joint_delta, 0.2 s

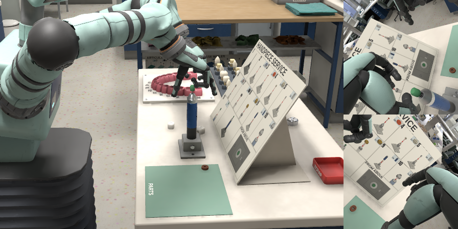R joints 145 83 -113 120 -110 75 -137, 487 -215 228, 0 1 -100, 100 0 0, 60, tips 12 -10 103, 13 89 104, 5 36 63. L joints 114 37 -68 95 103 -87 78, 500 -80 213, 4 -1 -100, -82 57 -4, 16, tips 14 -19 91, 14 -59 92, 5 -36 62. Torso joints 210. Base. Camera 367 -1280 642, 6 91 -40, 100 -6 0

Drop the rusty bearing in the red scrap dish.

R498499500501498498504497t500502501i499493502m500500499 L500503500503501500500502t499502500i499497500m500500500 B500500500
